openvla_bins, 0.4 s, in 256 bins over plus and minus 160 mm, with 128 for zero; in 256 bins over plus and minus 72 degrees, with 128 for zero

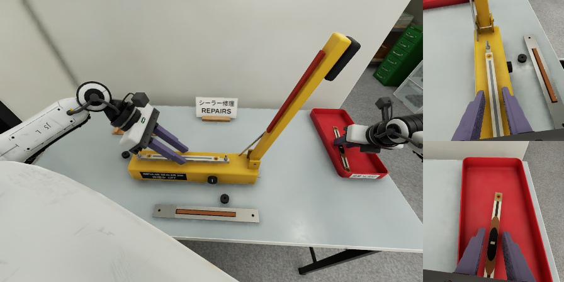R 477 8 658, 14 13 98, 97 18 -16, 32. L -87 40 537, 64 53 55, -5 75 -66, 32. Base. Head 29 48. Camera 523, 0 -66 -75

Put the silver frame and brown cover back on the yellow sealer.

122 102 88 128 126 126 103 120 101 102 126 123 125 79 128 128 128 128 128
